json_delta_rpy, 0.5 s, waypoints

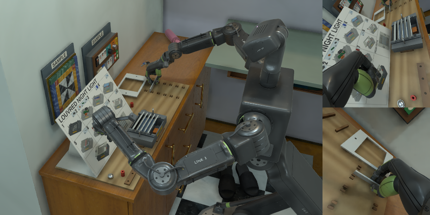R 582 -421 36, 0 1 -100, 100 1 0, 7, tips 15 36 124, 24 58 125, 6 58 125, -10 40 66, -21 39 60. L 573 175 144, 0 0 -100, -46 89 0, 0, tips 21 -44 80, 18 -46 124, 6 -44 74, -10 -40 66, -23 -39 60. Base. Camera 60 1225 1181, 22 -76 -61, -96 -29 2

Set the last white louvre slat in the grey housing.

{"right": {"position": {"x": 0.3, "y": 0.0, "z": 0.5}, "rotation": {"roll": 0.0, "pitch": -0.1, "yaw": 0.0}, "grip": 0.00, "thumb": {"thumb_x": 0.0, "thumb_y": 5.0, "thumb_z": 0.0}, "index": {"index_x": 0.0, "index_y": -5.0, "index_z": 0.0}, "middle": {"middle_x": 0.0, "middle_y": -5.0, "middle_z": 0.0}, "ring": {"ring_x": -0.1, "ring_y": 0.0, "ring_z": -0.3}, "little": {"little_x": 0.3, "little_y": 0.0, "little_z": 0.1}}, "left": {"position": {"x": -0.4, "y": 0.1, "z": 0.3}, "rotation": {"roll": -0.1, "pitch": 0.0, "yaw": 0.0}, "thumb": {"thumb_x": 0.7, "thumb_y": -0.5, "thumb_z": -0.1}, "index": {"index_x": -0.3, "index_y": -2.2, "index_z": 0.5}, "middle": {"middle_x": -0.1, "middle_y": 0.6, "middle_z": 0.4}, "ring": {"ring_x": -0.2, "ring_y": -0.2, "ring_z": 0.1}, "little": {"little_x": 0.0, "little_y": 0.0, "little_z": -0.1}}, "base": {"forward": 0.1, "left": 0.0, "turn_left": 0.0}}
